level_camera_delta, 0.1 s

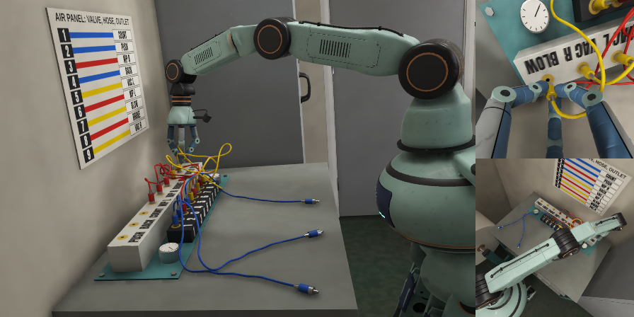R -208 319 1288, -11 98 -15, -80 -18 -58, 7, tips 0 -18 146, 6 4 146, -8 5 145. Base. Camera 1271, -3 26 96, 99 11 0

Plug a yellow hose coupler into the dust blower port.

R499506500499500499493t500514493i484490489m515492490
